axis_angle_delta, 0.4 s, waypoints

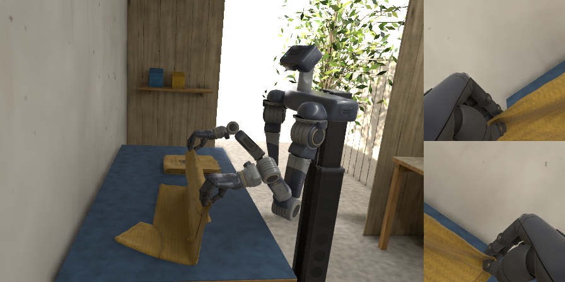R 486 -238 1018, 54 0 -84, 84 1 54, 0, tips 16 36 125, 22 51 126, 5 52 126, -12 47 122, -28 49 110. L 485 379 1019, 53 0 -85, -85 0 -53, 0, tips 15 -31 123, 21 -46 124, 3 -45 124, -12 -47 122, -27 -49 109. Base. Camera 619 1414 1494, -14 -96 -25, -99 12 7

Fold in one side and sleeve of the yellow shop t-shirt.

right position: -0.7 0.0 -0.6; rotation: -0.22 -0.96 0.15 0.1; thumb: 0.3 3.6 -1.8; index: -0.4 -2.2 -1.1; middle: 0.0 -1.2 -0.7; ring: 0.0 0.0 0.0; little: 0.1 0.0 0.0
left position: -0.7 0.0 -0.7; thumb: 0.4 -3.2 -1.4; index: -0.3 1.8 -0.9; middle: 0.2 0.8 -0.5; ring: 0.0 0.0 0.0; little: 0.0 0.0 0.0
base: 0.0 0.0 0.0
